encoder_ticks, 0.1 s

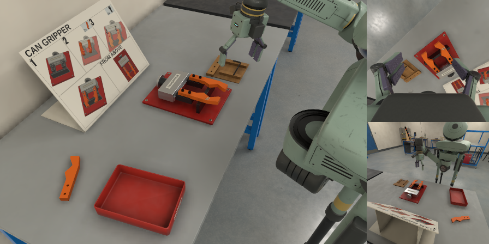R joints 99 111 -55 112 126 -104 -128, 535 -192 203, 11 7 -99, 42 90 11, 108. Torso joints 590. Base. Camera 185 507 712, 44 -55 -71, -79 -62 -2
3175,3310,1424,3321,3480,862,588,108,590,0,0,2048

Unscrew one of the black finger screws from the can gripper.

3151,3319,1407,3321,3472,874,803,97,592,0,0,2048
